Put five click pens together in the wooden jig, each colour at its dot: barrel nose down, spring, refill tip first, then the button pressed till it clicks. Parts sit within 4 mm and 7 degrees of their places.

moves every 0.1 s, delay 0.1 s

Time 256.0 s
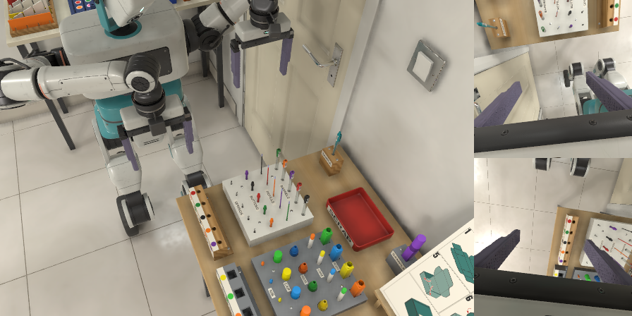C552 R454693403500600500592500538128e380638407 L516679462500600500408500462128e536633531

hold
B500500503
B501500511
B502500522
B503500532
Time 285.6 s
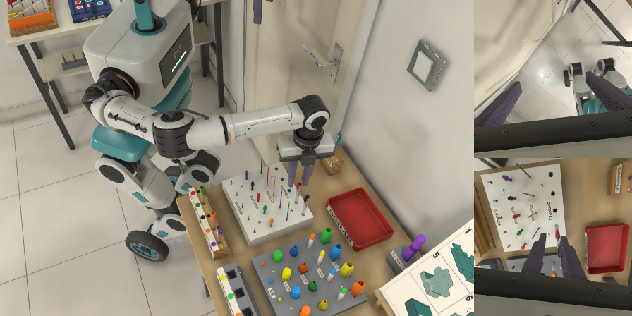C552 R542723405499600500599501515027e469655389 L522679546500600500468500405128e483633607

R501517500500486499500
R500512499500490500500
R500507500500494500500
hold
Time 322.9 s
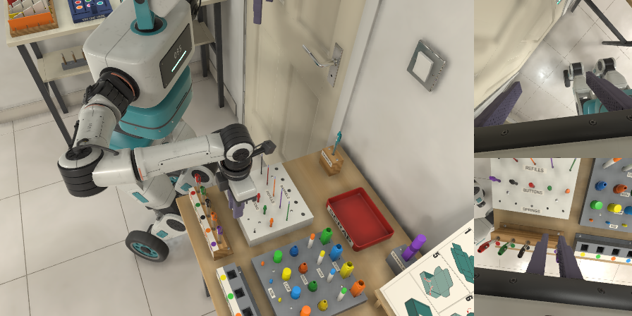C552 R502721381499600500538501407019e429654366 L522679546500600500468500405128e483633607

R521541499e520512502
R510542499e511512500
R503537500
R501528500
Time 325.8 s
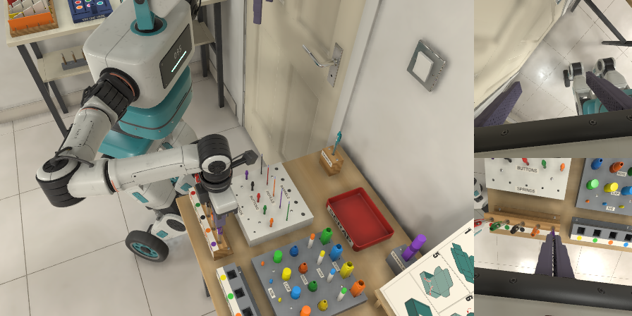C552 R489718372500600500538500407003e415660363 L522679546500600500468500405128e483633607

hold
hold
R500505500
R500510500
R500511500
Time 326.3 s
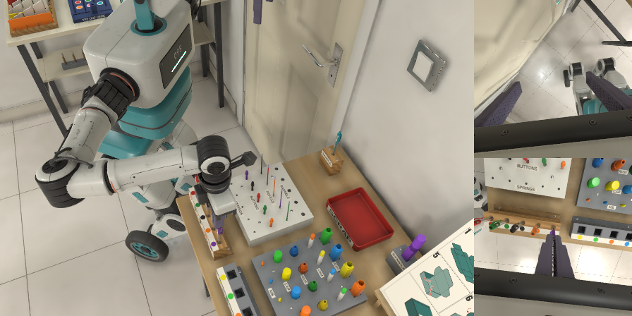C552 R488719372500600500538500407003e415661363 L522679546500600500468500405128e483633607

R500509500
R500505500
R500502500
hold
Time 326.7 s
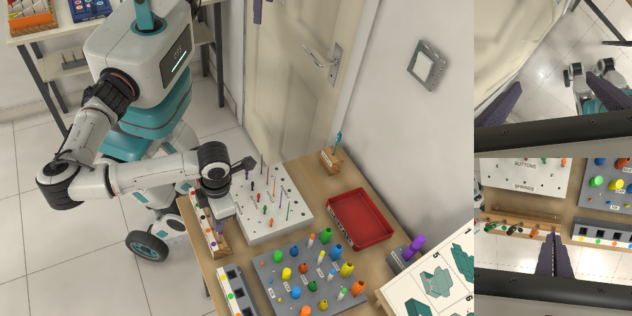C552 R488722371500600500538500407003e414662362 L522679546500600500468500405128e483633607

hold
R500500500500500500516
hold
hold
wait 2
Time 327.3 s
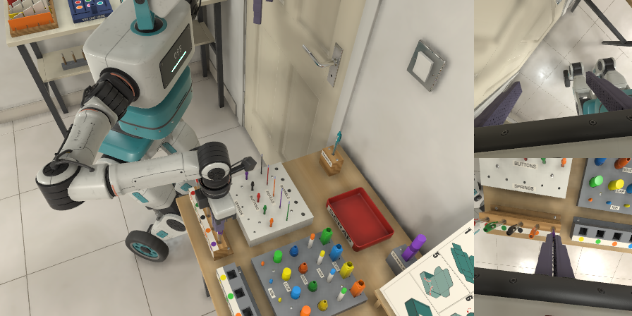C552 R488722371500600500538500407013e414662362 L522679546500600500468500405128e483633607

hold
hold
hold
R503493506
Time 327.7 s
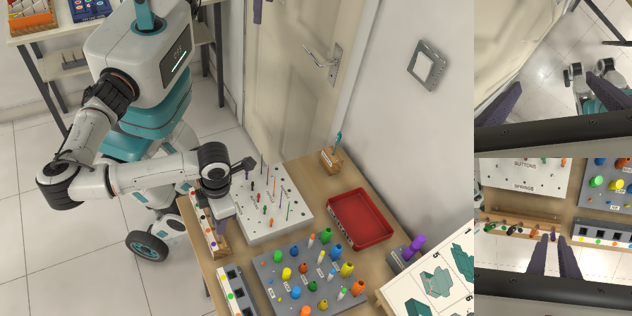C552 R488722371500600500538500407019e414662362 L522679546500600500468500405128e483633607

R508486515e509488503
R514489528e517483505
R520496539e526482507
R523500544e530482509
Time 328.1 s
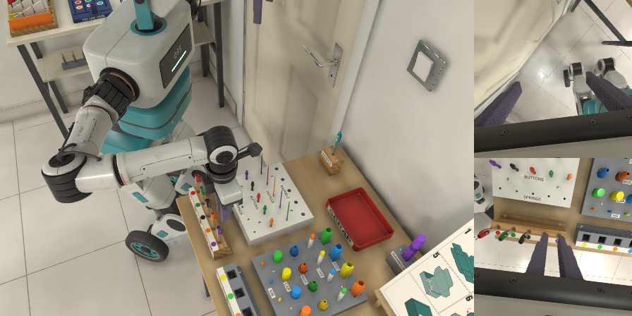C552 R493718380500600500538500407019e418658364 L522679546500600500468500405128e483633607

R523501546
R523500546
R524500546
R524500546
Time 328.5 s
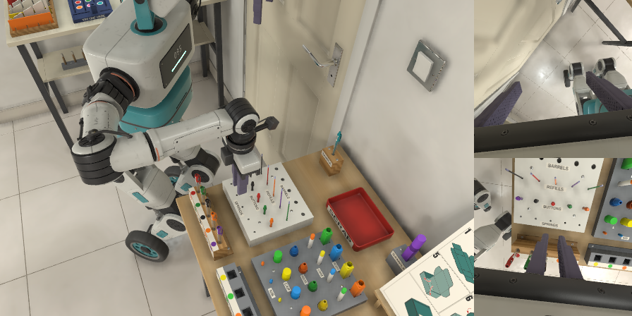C552 R503719401499600499538500407019e433650369 L522679546500600500468500405128e483633607

R523500546e535486522
R523500546
R523502544
R519510536
